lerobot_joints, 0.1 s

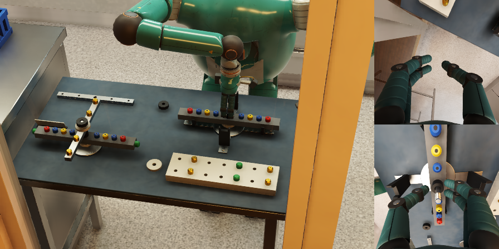R joints 133 42 -85 113 104 -80 99, 389 19 73, -1 -1 -100, 100 -1 -1, 29, tips 0 -24 146, 12 23 146, -12 22 147. L joints 134 81 -93 93 -72 89 -121, 555 296 151, 4 0 -100, -94 -34 -3, 19, tips 0 19 145, 12 -17 147, -12 -17 146. Torso joints 341. Base. Camera 1830 212 1303, -73 -17 -66, -19 98 -4
{"right_j1.pos": 132.9, "right_j2.pos": 41.7, "right_j3.pos": -85.5, "right_j4.pos": 112.9, "right_j5.pos": 104.2, "right_j6.pos": -80.3, "right_j7.pos": 98.8, "right_grip.pos": 23, "right_thumb_x.pos": 0.0, "right_thumb_y.pos": -23.7, "right_thumb_z.pos": 145.7, "right_index_x.pos": 11.5, "right_index_y.pos": 22.9, "right_index_z.pos": 146.4, "right_middle_x.pos": -11.5, "right_middle_y.pos": 22.3, "right_middle_z.pos": 146.7, "left_j1.pos": 133.9, "left_j2.pos": 81.1, "left_j3.pos": -92.7, "left_j4.pos": 92.8, "left_j5.pos": -72.3, "left_j6.pos": 89.1, "left_j7.pos": -120.8, "left_grip.pos": 15, "left_thumb_x.pos": 0.0, "left_thumb_y.pos": 18.6, "left_thumb_z.pos": 145.1, "left_index_x.pos": 11.5, "left_index_y.pos": -17.5, "left_index_z.pos": 146.5, "left_middle_x.pos": -11.5, "left_middle_y.pos": -17.4, "left_middle_z.pos": 146.4, "t1.pos": 340.6, "forward.pos": 0.0, "left.pos": 0.0, "turn_left.pos": 0.0}

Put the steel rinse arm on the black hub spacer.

{"right_j1.pos": 135.3, "right_j2.pos": 42.7, "right_j3.pos": -82.8, "right_j4.pos": 111.8, "right_j5.pos": 107.9, "right_j6.pos": -83.4, "right_j7.pos": 97.6, "right_grip.pos": 24, "right_thumb_x.pos": 0.0, "right_thumb_y.pos": -23.8, "right_thumb_z.pos": 145.7, "right_index_x.pos": 11.5, "right_index_y.pos": 22.9, "right_index_z.pos": 146.3, "right_middle_x.pos": -11.5, "right_middle_y.pos": 22.4, "right_middle_z.pos": 146.6, "left_j1.pos": 133.8, "left_j2.pos": 81.1, "left_j3.pos": -92.7, "left_j4.pos": 92.8, "left_j5.pos": -72.3, "left_j6.pos": 89.1, "left_j7.pos": -120.8, "left_grip.pos": 15, "left_thumb_x.pos": 0.0, "left_thumb_y.pos": 18.4, "left_thumb_z.pos": 145.0, "left_index_x.pos": 11.5, "left_index_y.pos": -17.3, "left_index_z.pos": 146.6, "left_middle_x.pos": -11.5, "left_middle_y.pos": -17.2, "left_middle_z.pos": 146.4, "t1.pos": 340.7, "forward.pos": 0.0, "left.pos": 0.0, "turn_left.pos": 0.0}
